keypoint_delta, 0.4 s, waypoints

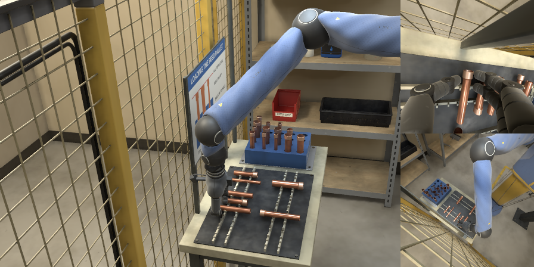R -1 944 1293, 2 95 31, 19 -31 93, 27, tips 0 -25 177, 15 24 178, -15 24 178. Base. Camera 976, -3 46 89, 100 7 0

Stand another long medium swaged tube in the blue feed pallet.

R500500501502497508498503489t500505500i500494500m500494500 B500500501
